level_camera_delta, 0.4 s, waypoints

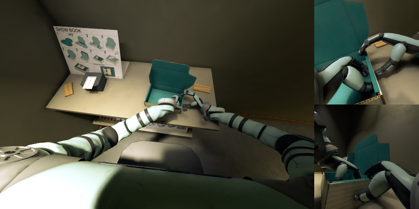R 154 551 330, -88 43 18, -14 -62 77, 52, tips 11 6 105, 18 70 105, 3 70 105. L 133 585 314, 45 89 -3, -8 1 -100, 23, tips 10 -21 104, 17 -57 105, 4 -57 104. Base. Head 6 56. Camera 603, -1 88 48, 100 1 0

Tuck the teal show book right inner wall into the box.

R493505505478492508486t508510500i501500500m500500500 L504501498499500499505t514503500i502498500m498498502 B500500500
